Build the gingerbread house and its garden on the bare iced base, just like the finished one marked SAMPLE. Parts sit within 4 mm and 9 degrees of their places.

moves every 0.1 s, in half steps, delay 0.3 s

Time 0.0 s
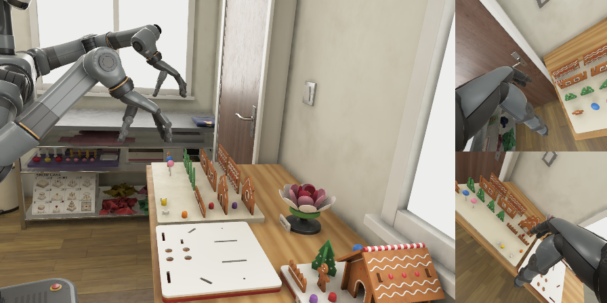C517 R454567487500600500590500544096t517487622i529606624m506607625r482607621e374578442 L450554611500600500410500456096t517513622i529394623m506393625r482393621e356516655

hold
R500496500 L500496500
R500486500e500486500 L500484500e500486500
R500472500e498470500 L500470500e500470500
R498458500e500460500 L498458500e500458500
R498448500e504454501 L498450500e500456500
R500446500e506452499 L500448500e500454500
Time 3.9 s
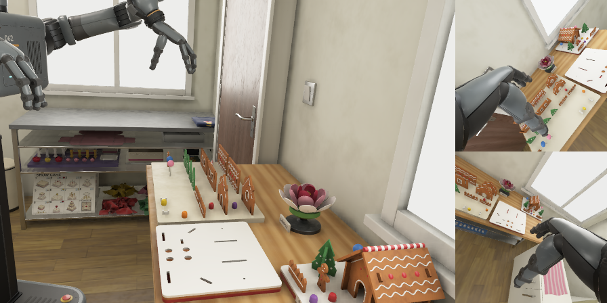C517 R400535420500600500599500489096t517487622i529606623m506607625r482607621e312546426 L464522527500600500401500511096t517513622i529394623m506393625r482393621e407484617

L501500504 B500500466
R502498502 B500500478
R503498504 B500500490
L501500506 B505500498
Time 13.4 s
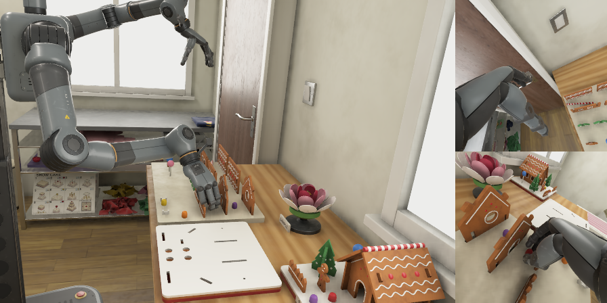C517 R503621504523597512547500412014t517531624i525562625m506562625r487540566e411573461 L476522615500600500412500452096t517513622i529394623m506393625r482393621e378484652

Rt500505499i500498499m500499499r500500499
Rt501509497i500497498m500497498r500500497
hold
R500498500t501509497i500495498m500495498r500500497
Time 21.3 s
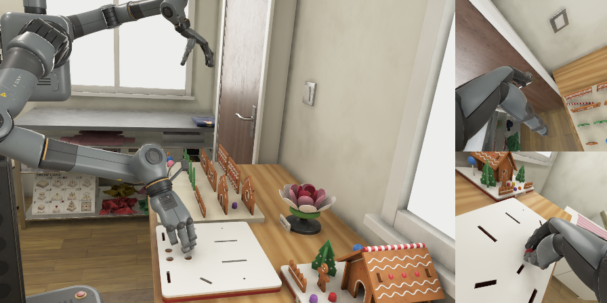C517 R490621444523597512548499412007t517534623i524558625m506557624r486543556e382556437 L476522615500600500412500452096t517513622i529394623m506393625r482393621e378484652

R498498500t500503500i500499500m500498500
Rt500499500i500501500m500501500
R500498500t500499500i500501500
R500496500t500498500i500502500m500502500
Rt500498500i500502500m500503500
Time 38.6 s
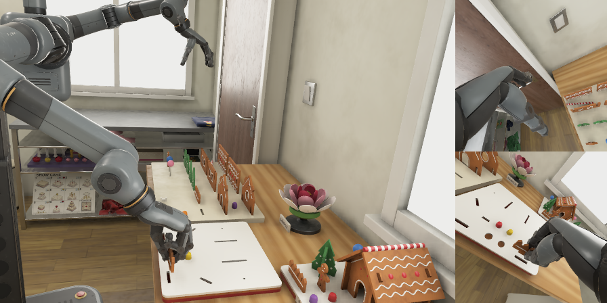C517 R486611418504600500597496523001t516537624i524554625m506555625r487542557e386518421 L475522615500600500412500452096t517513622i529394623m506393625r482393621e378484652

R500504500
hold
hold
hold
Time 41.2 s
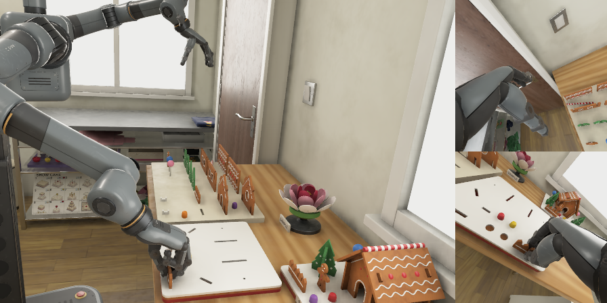C517 R485620416505600503597494523001t517536623i524554625m506555624r486543556e385529423 L475522616500600500412500452096t517513622i529394623m506393625r482393621e378484652

Rt500499499i500502499m500503499
Rt500498500i500503500m500503500
Rt500493500i501510500m500507500r500499503
Ri501509500m500507501r500499505
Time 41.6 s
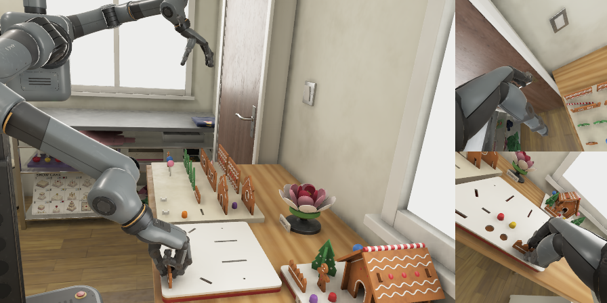C517 R485620416505600503597495523004t517534624i524555626m506556625r486543556e385528423 L476522615500600500412500452096t517513622i529394623m506393625r482393621e378484652

Rt500497500r500499505
Rr500499505
R500498500m500501500r500499505
R500486500r500499504
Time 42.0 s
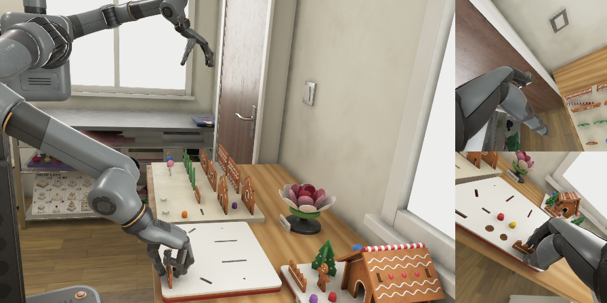C517 R485620416505600503597495523017t517529624i525563625m506563624r487542559e385528423 L476522615500600500412500452096t517513622i529394623m506393625r482393621e378484652

R500472502r500499503
R503450508e484482496
R507432521e470494500
R517424541e471514504
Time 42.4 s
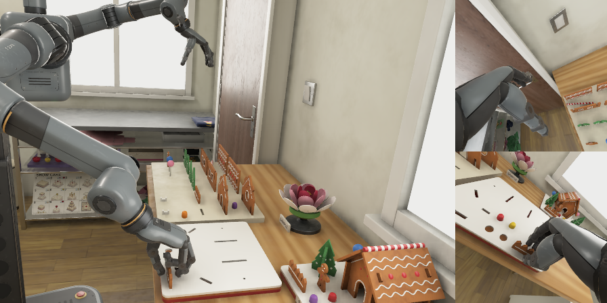C517 R485618416505600503597494523020t517529624i525565625m506565625r487541565e384528423 L476522615500600500412500452096t517513622i529394623m506393625r482393621e378484652

R524424560e481534509
R532434575e494552515
R535450585498500502500e510550515
R536462594e525532509
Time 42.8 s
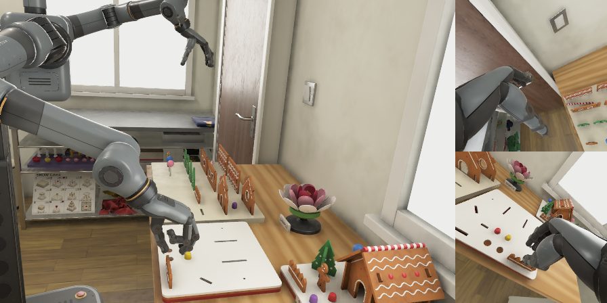C517 R487605421505600503597495522020t517529624i525565625m506565625r487540566e379527423 L475522615500600500412500452096t517513622i529394623m506393625r482393621e378484652

R533470597e534516505
R529478601e538512503
R524484604
R522488604
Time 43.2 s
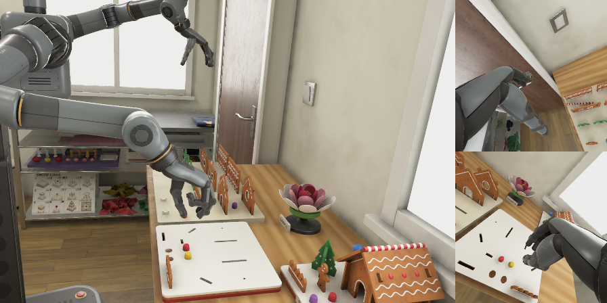C517 R495593439504600502597496522020t517529624i525565625m506565625r487540566e381536426 L476522615500600500412500452096t517513622i529394623m506393625r482393621e378484652

R520492606
R514496607500498500500
R510498606
R506500606500500502500
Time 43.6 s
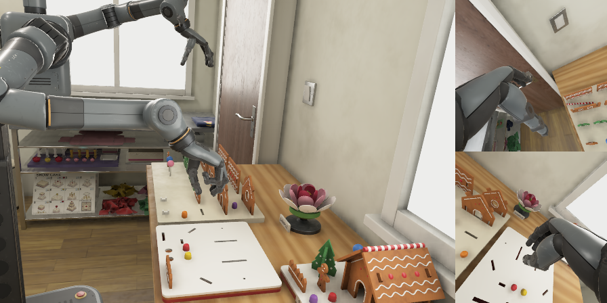C517 R501589461504600502597496522020t517529624i525565625m506565625r487540566e390539427 L475522615500600500412500452096t517513622i529394623m506393625r482393621e378484652

R502504607
R496506606
R492506606
R488508607
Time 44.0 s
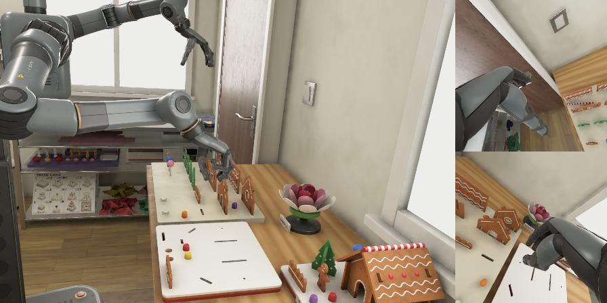C517 R504589482504600501597496523020t517529624i525565625m506565625r487540566e402544431 L476522615500600500412500452096t517513622i529394623m506393625r482393621e378484652

R482510607500498500500
R476510604e544530546
R474510601
R468512601
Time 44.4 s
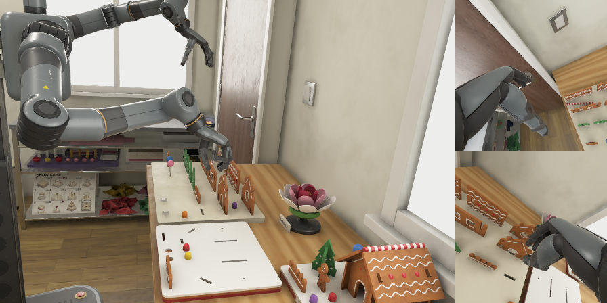C517 R503591508503600501597497522020t517529624i525565625m506565625r487540566e413552439 L476522615500600500412500452096t517513622i529394623m506393625r482393621e378484652

R464512600500500502500
R458512599
R455512597
R451512594e519526565
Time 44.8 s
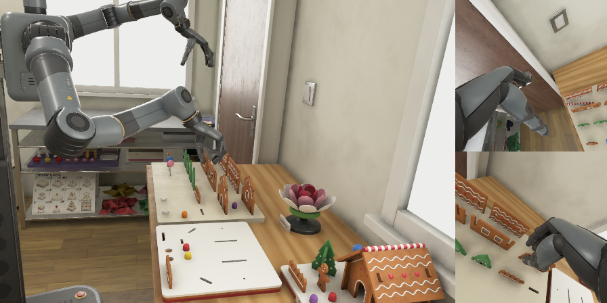C517 R497594531503600501597497523020t517529624i525565625m506565625r487540566e422559450 L476522615500600500412500452096t517513622i529394623m506393625r482393621e378484652

R449512592
R446512590
R442512587500498502500
R438512587
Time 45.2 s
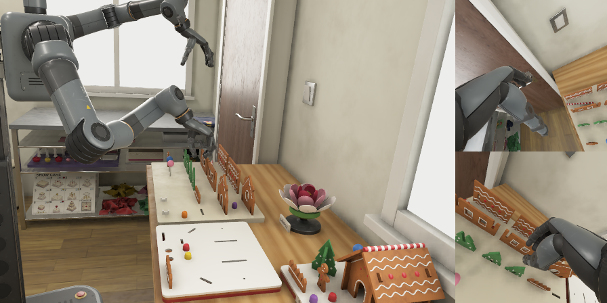C517 R488596553502600500597498523020t517529624i525565625m506565625r487540566e427566465 L476522616500600500412500452096t517513622i529394623m506393625r482393621e378484652

R436514584e501516571
R433514582e497514570
R433516578e491512569
R436516570
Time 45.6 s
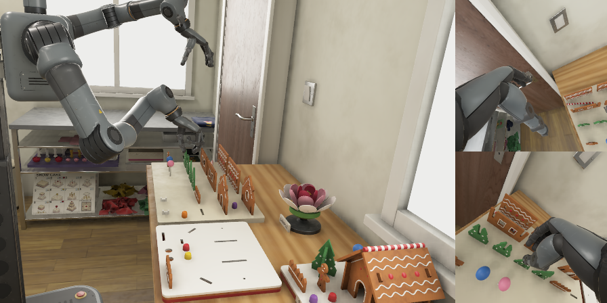C517 R475599573501600500597499524020t517529624i525565625m506565625r487540566e428572481 L476522615500600500412500452096t517513622i529394623m506393625r482393621e378484652

R444514559500500502500
R460514541
R477512523500500500500
R489508509
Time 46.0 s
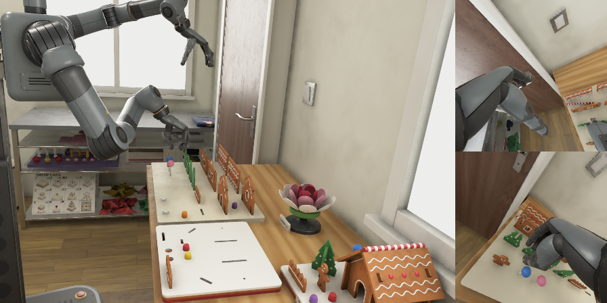C517 R461603590501600500597499524020t517529624i525565625m506565625r487540566e427574496 L476522616500600500412500452096t517513622i529394623m506393625r482393621e378484652

hold
hold
hold
hold
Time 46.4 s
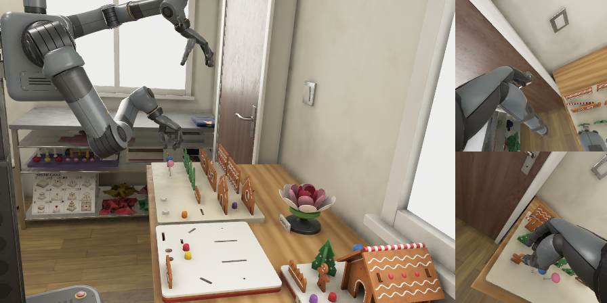C517 R455605596501600500597499523020t517529624i525565625m506565625r487540566e424575502 L475522616500600500412500452096t517513622i529394623m506393625r482393621e378484652

R500506498
R498516498
R496528497
R496536497t500503500i500496500m500497500
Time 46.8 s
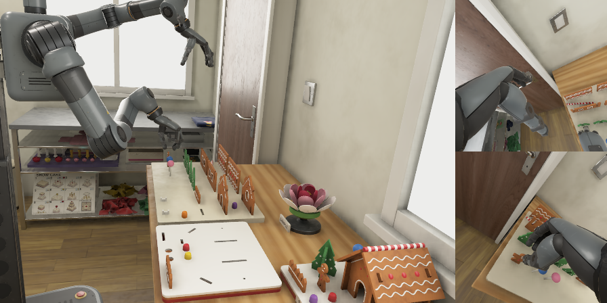C517 R455605596501600500597500524020t517529624i525565625m506565625r487540566e424575502 L475522616500600500412500452096t517513622i529394623m506393625r482393621e378484652

R498536498t500506500i499494500m500495500
R500532500i499493500m500495500e503500494
R500524500t500505500i499493500m500494500
R500514500t500505500i499493500m500495500
